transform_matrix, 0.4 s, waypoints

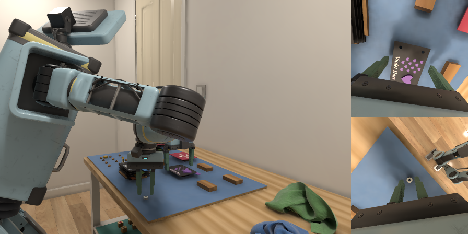R 298 -251 37, -6 -10 -99, -86 51 0, 28. L 522 -99 44, 1 1 -100, 100 -1 1, 107. Base. Camera -22 -947 358, 52 85 -11, 85 -53 1
right matrix: -0.506 -0.861 -0.058 0.298 -0.855 0.509 -0.103 -0.251 0.118 -0.002 -0.993 0.037; gripper: 0.028
left matrix: 0.008 1.000 0.008 0.522 1.000 -0.008 0.008 -0.099 0.008 0.008 -1.000 0.044; gripper: 0.107
base: 0.000 0.000 0.000

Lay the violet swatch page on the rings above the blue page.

right matrix: -0.506 -0.861 -0.056 0.298 -0.855 0.509 -0.104 -0.251 0.118 -0.005 -0.993 0.034
left matrix: 0.008 1.000 0.007 0.522 1.000 -0.008 0.007 -0.099 0.007 0.007 -1.000 0.044
base: 0.000 0.000 0.001
